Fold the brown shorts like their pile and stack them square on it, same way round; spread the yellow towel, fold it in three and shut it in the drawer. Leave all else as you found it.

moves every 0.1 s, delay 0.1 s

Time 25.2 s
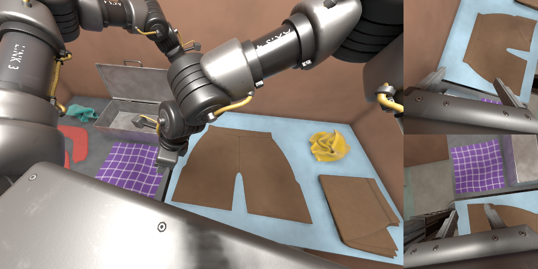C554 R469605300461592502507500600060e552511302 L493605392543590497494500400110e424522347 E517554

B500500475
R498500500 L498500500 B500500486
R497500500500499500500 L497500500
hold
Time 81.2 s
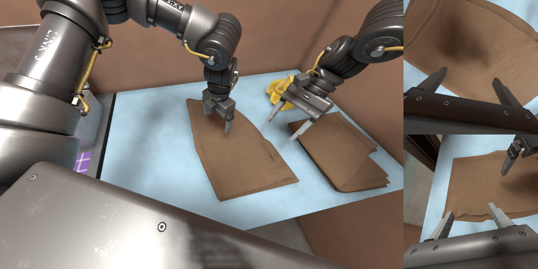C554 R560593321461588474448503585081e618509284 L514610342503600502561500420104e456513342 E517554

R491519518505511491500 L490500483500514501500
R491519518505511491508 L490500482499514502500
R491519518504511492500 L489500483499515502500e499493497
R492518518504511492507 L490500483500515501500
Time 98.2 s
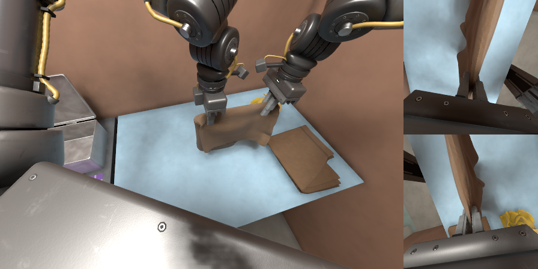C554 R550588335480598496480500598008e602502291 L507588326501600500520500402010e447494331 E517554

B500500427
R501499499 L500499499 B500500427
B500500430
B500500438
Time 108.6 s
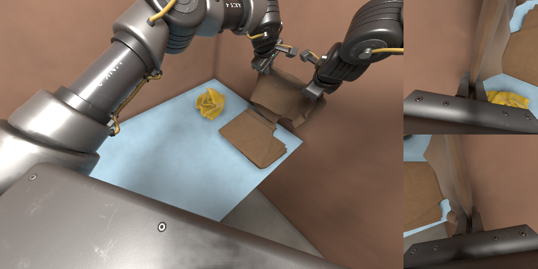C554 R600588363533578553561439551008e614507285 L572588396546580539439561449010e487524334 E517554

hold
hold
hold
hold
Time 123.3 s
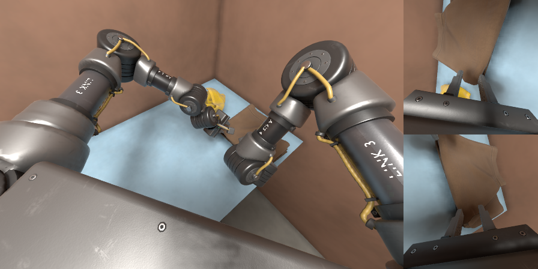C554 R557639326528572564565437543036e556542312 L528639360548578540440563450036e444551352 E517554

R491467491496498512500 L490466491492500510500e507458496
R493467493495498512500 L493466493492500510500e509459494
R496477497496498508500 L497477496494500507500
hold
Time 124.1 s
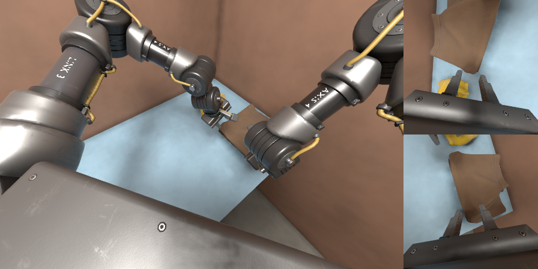C554 R553625323513580559573452548040e572523308 L524625357537588531433548444040e447533350 E517554

hold
hold
R501500500 L501501500
R501500500 L502501500
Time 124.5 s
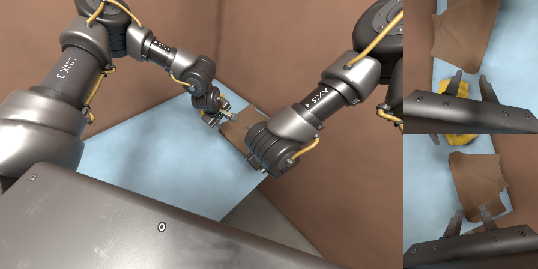C554 R553625323513579559573452548040e572523309 L524625357537588531433548444040e447533350 E517554

hold
hold
hold
hold
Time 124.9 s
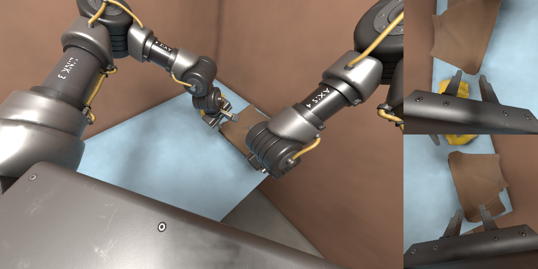C554 R553625323513579559573452548040e572523309 L525625357537588531433548444040e447533350 E517554

R501496495497496499505 L495499506498494500505
R503493491495491498508 L491499512497487499510
R505491489494489498500 L489498515496484499500
R505492488493489498510 L490499515496484499508
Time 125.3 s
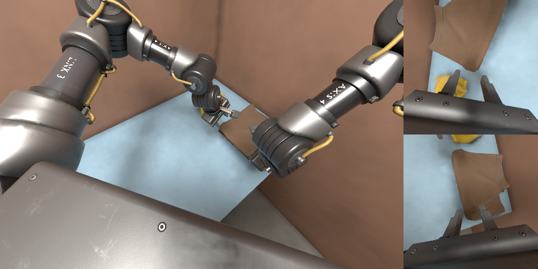C554 R554624320510582557568453556040e577522307 L523625360534588532440547435050e447533350 E517554

R505491488492490498500 L489499515496484499500
R504491488492490498507 L489499515496484499505
R504490488493489498500 L488499515496484499500e496498500
R504491488493489498500 L489499514496485498506e496498500
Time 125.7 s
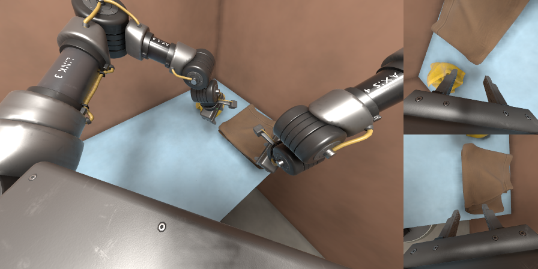C554 R556620316505587549558458570052e591518303 L518625366528590534457543421061e445533350 E517554

R505491487493489498500 L489499514496485499500e496499500
R504491488493490498504e516480483 L490498514495484499505e498499500
R505491488493490498500e503466480 L490499514495484499500e499499500
R504491488493490498500e496459479 L489498514496484499506
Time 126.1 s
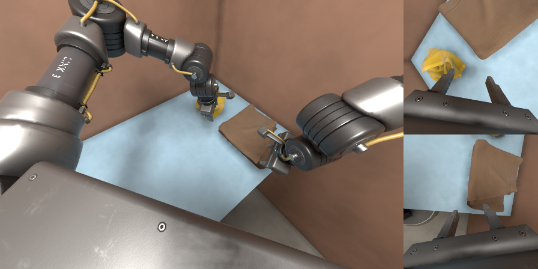C554 R557616311500591541545464582056e600513297 L514624372522592533477538411072e444533350 E517554

R504490488493489498500e497464479 L488499514496485499500
R504490488492489498504e500471480 L489499514496484499505
R505490488492489498500e503478481 L489499514496484499500
R506491488492490498500e507484483 L490499514496484499505
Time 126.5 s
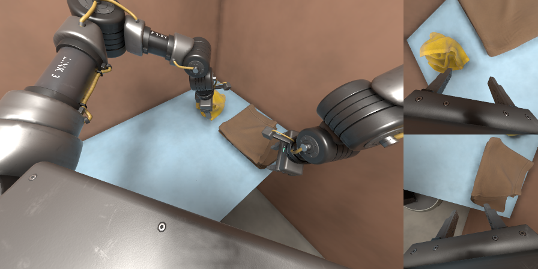C554 R559612306498595531530471591060e600499289 L509624378516593532498533406083e444533350 E517554

R506491487493490498500 L490499514496485498500
R505491487493489498504e516497488 L489499514496485499506
R505490488493489498500e520503489 L488499514496484499500
R505490488493489498500e521505490 L489499514496484499505
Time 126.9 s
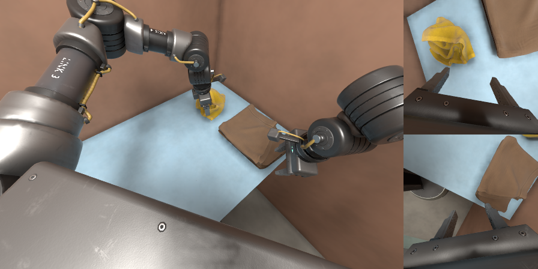C554 R561608301497598521515480597064e603494282 L505624384511595530520527406094e443534350 E517554

R506491488493490498500e515501490 L490499514496484499500
R506491488493490497504e508497491 L490499513496484499506
R505490488493490497500e505494490 L489499513496484499500
R505490487492489497500e503493490 L489499513496485498505
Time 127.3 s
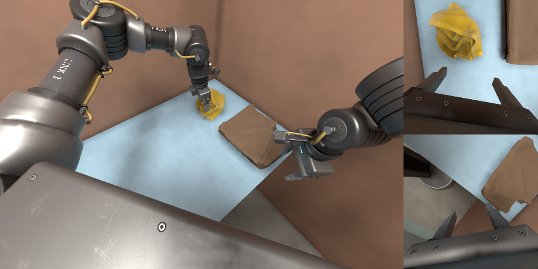C554 R564604296498599511500489599068e610494278 L500623389506596526541521411105e443535350 E517554

R505490488492489498500e502492490 L489498514496485498500
R505491489493490498500e502493492 L490498513496486499500
R504494493496494499500e501496496 L495499508497491500500
R502498497498498499503e500498499 L498500503499496500500
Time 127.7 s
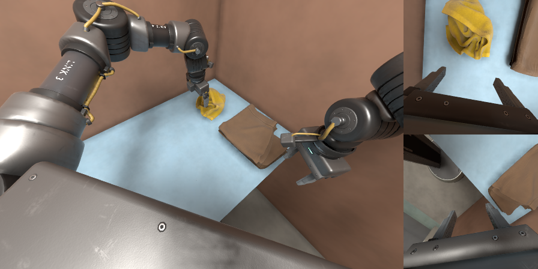C554 R566600291500600501485499599068e611491274 L496623394503598521559515420110e444536351 E517554

hold
R499500500500500500500
hold
R500500499
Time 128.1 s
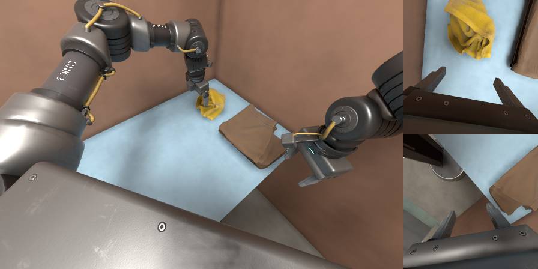C554 R566600291500600500485500599071e611491274 L496623395503598521560515422110e445536351 E517554

hold
hold
hold
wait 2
R499500500 L499500500
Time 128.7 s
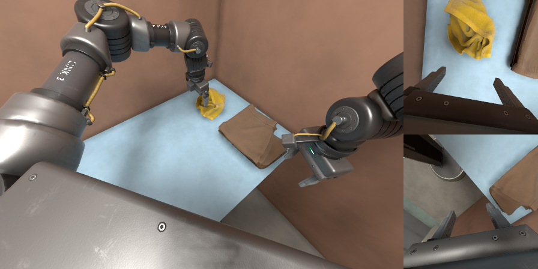C554 R566600291500600500485500599071e611491274 L496623395503598521560515421110e444536351 E517554

R499500501
L499500500
R499500500
hold
hold
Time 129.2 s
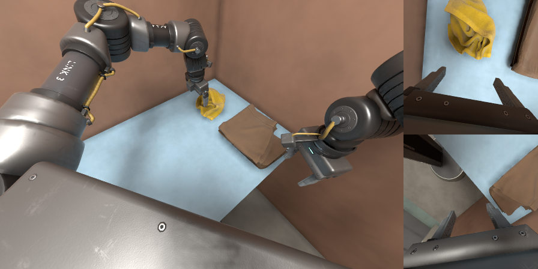C554 R566600291500600500485500599071e611491274 L496623395503598521560515421110e444536351 E517554

L500502507504505502500
L501504514508510503493
L502506517510512503500
L502506518511512503487
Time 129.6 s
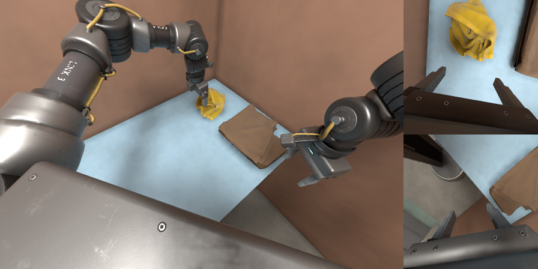C554 R566600291500600500485500599071e611491274 L496623398502597526554520419110e445536351 E517554

L502506517511512504500
L502505517511513504493
L502505517511513504500
L502504517511512503494
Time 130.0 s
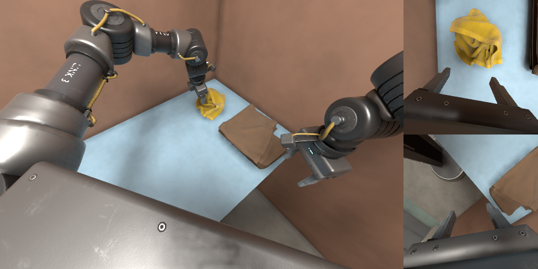C554 R566600291500600500485500599071e611491274 L497626405503592540538535415090e445538351 E517554

L502505517511512503500
L502505517510512503493
L502505517510512504500
L503504517511512504493
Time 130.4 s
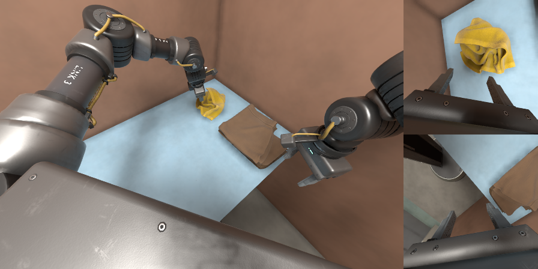C554 R566600291500600500485500599071e611491274 L498628412507585552521549416077e444540351 E517554

L504505516511513504500
L503504516511513503493e491512502
L502504516511512503500e489515502
L502504516511512503494e488517502
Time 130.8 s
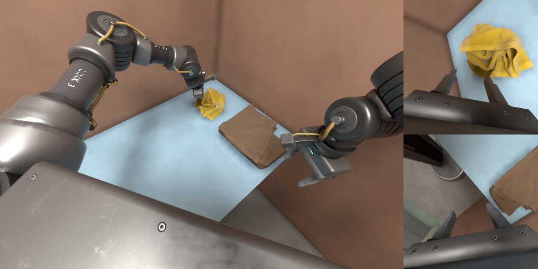C554 R565600291500600500485500599071e611491274 L499630419513577562503563422063e443543352 E517554

L503505516511512503500e490516501
L503505517511512503493e491515500
L504504516510512503500e490517500
L503504514510512504500e488518500
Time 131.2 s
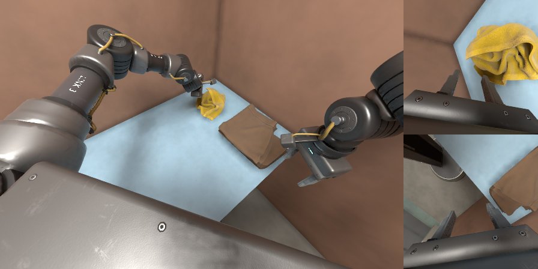C554 R566600291500600500485500599071e611491274 L501632425521568570488573433050e439550352 E517554

L502502509507508502500
L500500504
hold
hold
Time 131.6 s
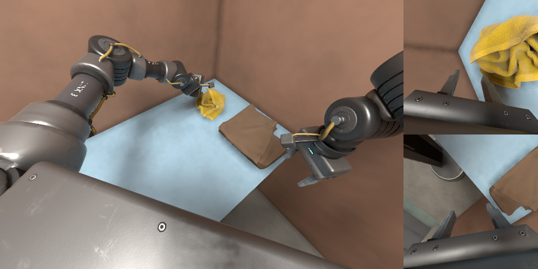C554 R566600291500600500485500599071e611491274 L501633430527562574478579442050e436555352 E517554

hold
hold
L504506508500500500492
L509512515500500500488
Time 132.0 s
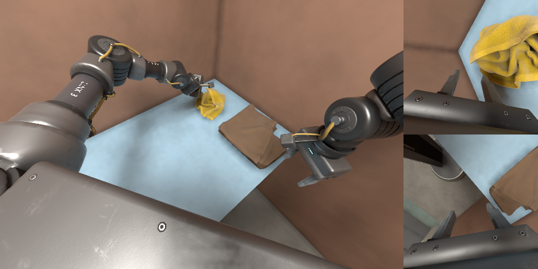C554 R566601291500600500485500599071e611491274 L501633430527562574478579442050e436555352 E517554

L511515517
L510514517500500500488
L508512515
L507510513500500500496
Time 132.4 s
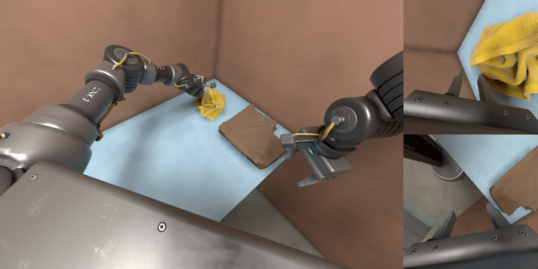C554 R565601291500600500485500599071e611491274 L505638436527562574478579442033e444561351 E517554

L506508511
L505507509500500500495
L504505507
L503504505
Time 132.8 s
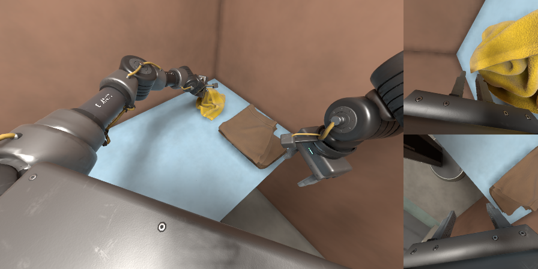C554 R566600291500600500485500599071e611491274 L508642441527562574478578442024e451567350 E517554

hold
hold
hold
hold
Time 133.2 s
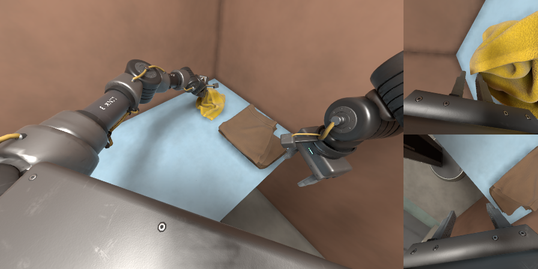C554 R566600291500600500485500599071e611491274 L508643442527562574478578442024e454569349 E517554

R500503500e499503500 L500499500e500499501
R500507500e499506500 Le499499502
R500511500e500511499 Le497501502
R500513500e500514499 Le495502503
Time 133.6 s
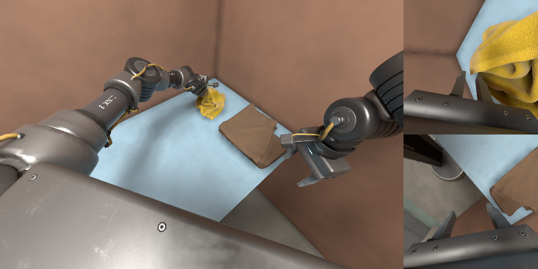C554 R565601291500600500485500599071e610490274 L508642442527562574478578442024e453567350 E517554

R500516500e500517499 Le494503503
R500518500e500519499 Le494503503
R500520500e500520500 Le494504503
R500521500e500521500 Le494505502
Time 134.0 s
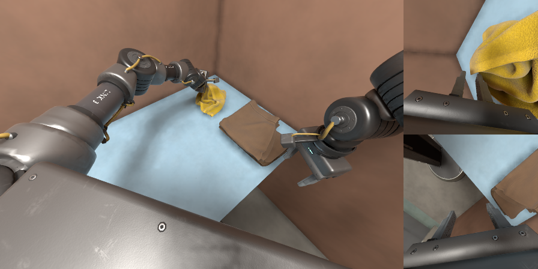C554 R566600291500600500485500599071e611490274 L508634442527562574478579442024e451561351 E517554

R500522500e500522500 Le495506502
R500521500e500522499 Le495506501
R500519500e500520499 Le496506501
R500518499e500518500 Le497505501
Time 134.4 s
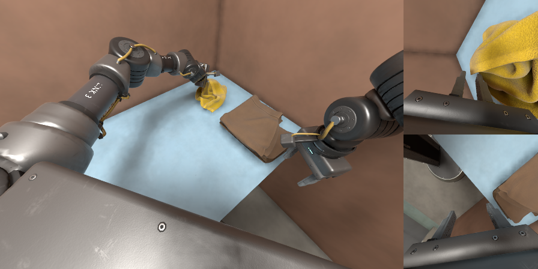C554 R566600291500600500485500599071e611491274 L508624442527562574478579442024e448554352 E517554

R500516499e500516500 L500500500e498505500
R500513499e500513500 Le498505500
R500510500e500510500 Le499504500
R500505500e500506500 L500500500
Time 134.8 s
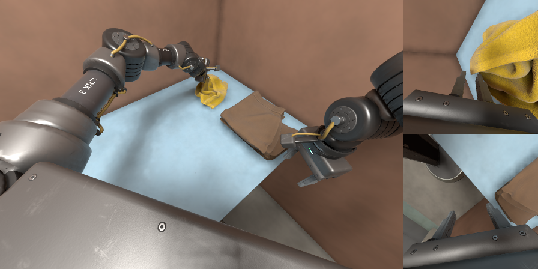C554 R566600291500600500485500599071e611490274 L508619442527562574478578442024e447551352 E517554

hold
hold
L500504501
R500501500 L500508502
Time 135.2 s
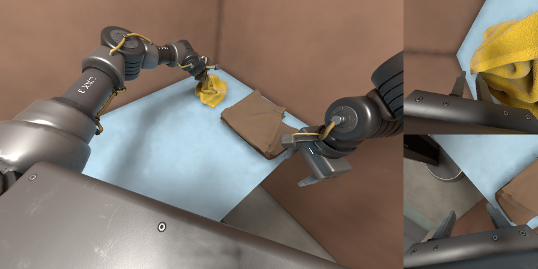C554 R566600291500600500485500599071e611491274 L508618442527562574478579442024e447550352 E517554

L500510503
L501508504
L502508506
L503507508
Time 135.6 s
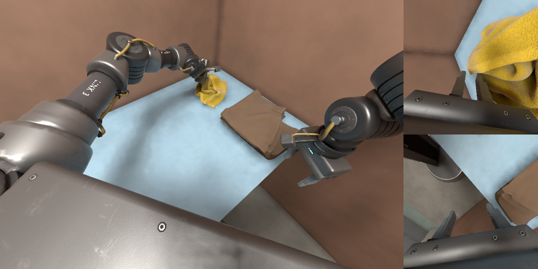C554 R566600291500600500485500599071e611491274 L509622444527562573478578442024e450554351 E517554

L503507509
L504508508
L504508509
L505508508
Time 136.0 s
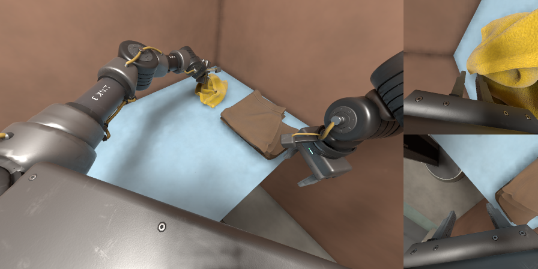C554 R566601291500600500485500599071e611491274 L510625448527562573478578442024e454557351 E517554

L504506507
L504504506
L502503505
L501502503
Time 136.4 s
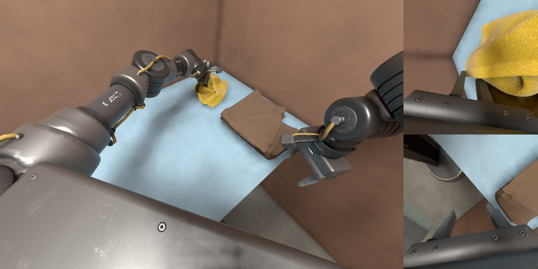C554 R566601291500600500485500599071e611491274 L512627450527562573478578442024e461563349 E517554

hold
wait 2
L500500500500500500490
L500500500500500500490
L500500500500500500490
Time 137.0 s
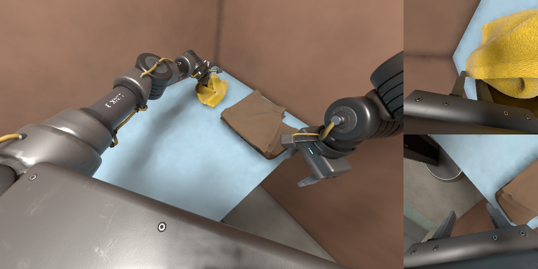C554 R566601291500600500485500599071e611491274 L512628451527562574478578442024e463564348 E517554

L500500500500500500496
hold
hold
hold
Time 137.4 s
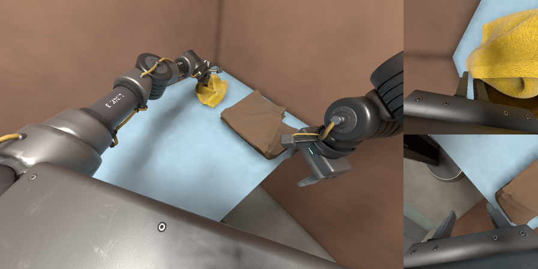C554 R566601291500600500485500599071e611491274 L512628451527562573478578442012e463564348 E517554

hold
L500500500500500500494
L500500500500500500494
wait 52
L497492495
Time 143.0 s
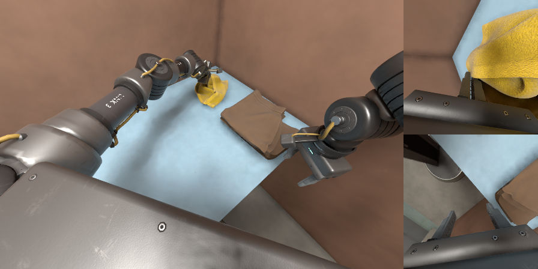C554 R566601291500600500485500599071e611491274 L512628451527562573478578442004e463564348 E517554

L495484490
L494478487
L494480486
L495480487
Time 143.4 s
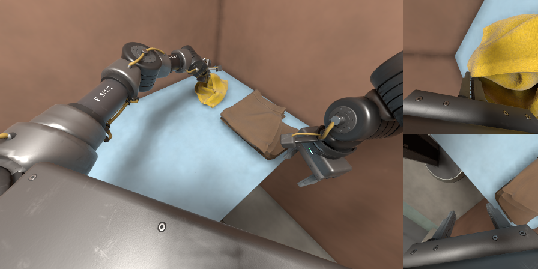C554 R566601291500600500485500599071e611491274 L510623448527562574478579442004e455557351 E517554

L495480487
L495479487e482476501
L494480487
L494480488
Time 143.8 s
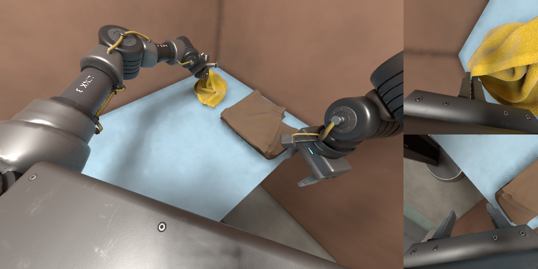C554 R566601291500600500485500599071e611491274 L508614442527562574478579442004e446548352 E517554

L495481487
L495480488
L494480487
L491476485
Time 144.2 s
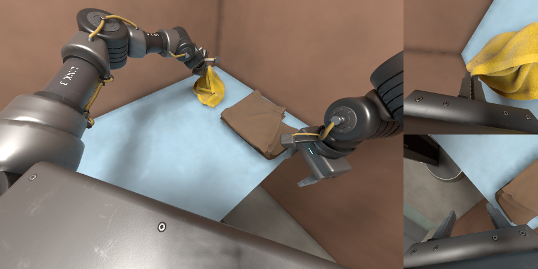C554 R566601291500600500485500599071e611491274 L506606437527562574478578442004e440540351 E517554

L488473481
L486471480
L485472480e479476493
L486471480
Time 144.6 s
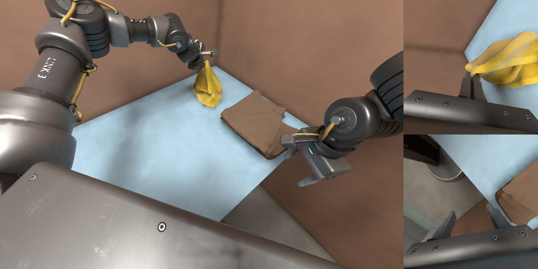C554 R566601291500600500485500599071e611491274 L501596430527562574478579442004e431532350 E517554

L486471480
L486471480
L485472481
L486472480
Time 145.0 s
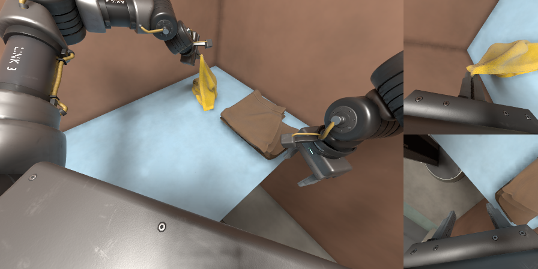C554 R566600291500600500485500599071e611491274 L495584422527562574478579442004e422523346 E517554

L486471480e484478488
L486471480
L487471480
L490472480500499500500
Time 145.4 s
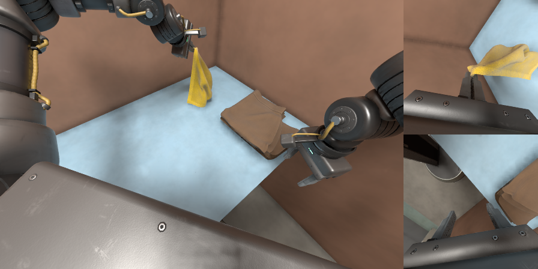C554 R566601291500600500485500599071e611491274 L490573414527562574478579442004e414515341 E517554

L494471480
L496471479499499501500
L496470479499498501500
L497470479e499477485
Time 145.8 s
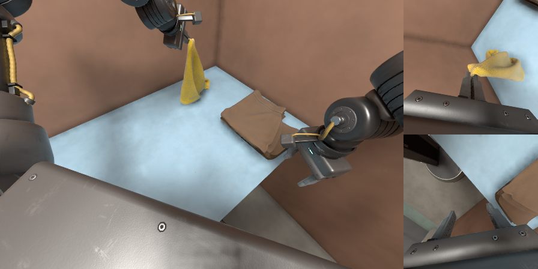C554 R566601291500600500485500599071e611491274 L486561406527562574479578442004e410508336 E517554

L497469479499499500500
L496470479499499500500
L496470479499498500500
L496471480
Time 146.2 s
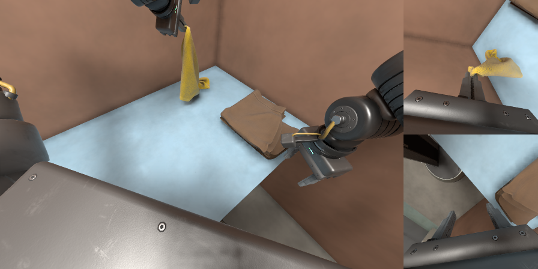C554 R566600291500600500485500599071e611491274 L485548397525563574480578441004e409499330 E517554

L497470479
L496470479499499501500e499477481
L496470479499498500500e501472475
L496470479e501474475
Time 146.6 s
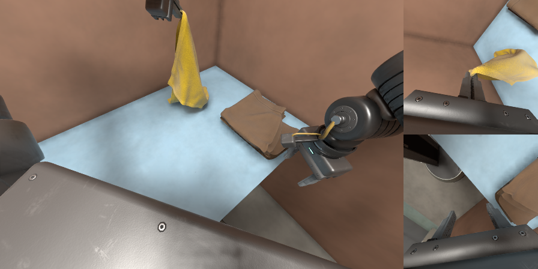C554 R566600291500600500485500599071e611491274 L483536389524563574480577440004e408491324 E517554

L497472480e500481479
L498482487500499500500
hold
L500500501
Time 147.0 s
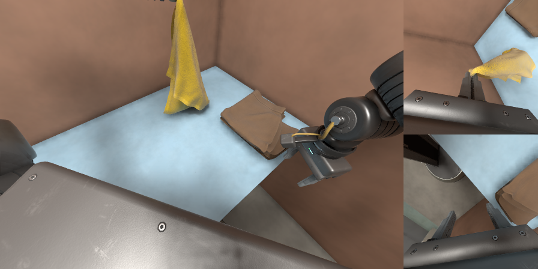C554 R566601291500600500485500599071e611491275 L482526381522564574482577439004e408483316 E517554

hold
hold
hold
hold
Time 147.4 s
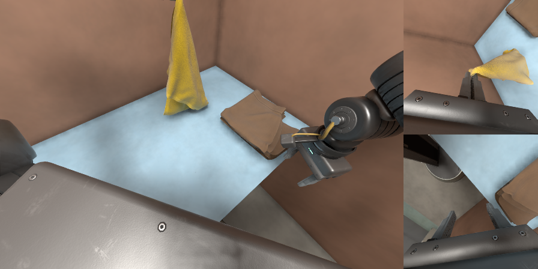C554 R566601291500600500485500599071e611491274 L482526381522564574482577439004e408483315 E517554

hold
hold
hold
hold
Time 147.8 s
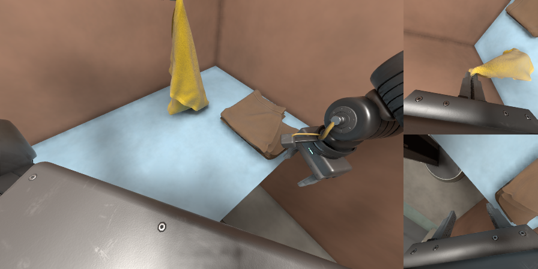C554 R566601291500600500485500599071e611491274 L482526381522564574482577439004e408483315 E517554

hold
hold
R500498500 L500498500
R500494500e499494500 L500494500e500494500
